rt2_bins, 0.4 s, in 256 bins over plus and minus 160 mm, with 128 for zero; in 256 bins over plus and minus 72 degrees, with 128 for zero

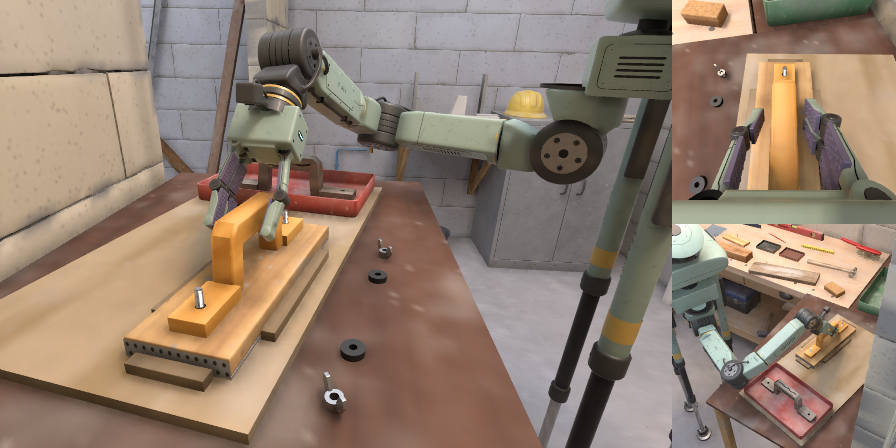R 558 478 993, -16 66 -74, 97 23 0, 50. Base. Camera 266 811 1169, 42 -82 -38, -88 -47 2

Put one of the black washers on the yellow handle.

0 127 128 159 127 127 128 169 128 128 128
